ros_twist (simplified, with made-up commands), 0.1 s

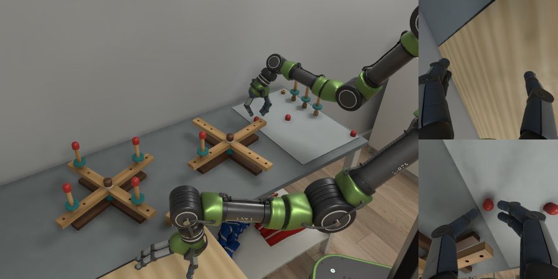R 603 -429 56, 0 0 -100, -84 -55 0, 33, tips 0 -26 145, 12 24 146, -12 24 146. L 673 471 135, 49 20 -85, -78 -33 -53, 126, tips 0 75 145, 12 -74 147, -12 -74 147. Base. Camera 398 1017 1033, 22 -76 -62, -96 -29 1

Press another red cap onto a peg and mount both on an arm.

right_twist: {linear: {x: -0.003, y: 0.010, z: 0.001}, angular: {x: 0.00, y: 0.00, z: 0.00}}
right_gripper: {position: 0.033}
right_thumb: {thumb_x: 0.000, thumb_y: 0.000, thumb_z: 0.000}
right_index: {index_x: 0.000, index_y: 0.000, index_z: 0.000}
right_middle: {middle_x: 0.000, middle_y: 0.000, middle_z: 0.000}
left_twist: {linear: {x: 0.000, y: 0.000, z: 0.000}, angular: {x: 0.00, y: 0.00, z: 0.00}}
left_gripper: {position: 0.126}
left_thumb: {thumb_x: 0.000, thumb_y: 0.000, thumb_z: 0.000}
left_index: {index_x: 0.000, index_y: 0.000, index_z: 0.000}
left_middle: {middle_x: 0.000, middle_y: 0.000, middle_z: 0.000}
cmd_vel: {linear: {x: 0.000, y: 0.000}, angular: {z: 0.00}}
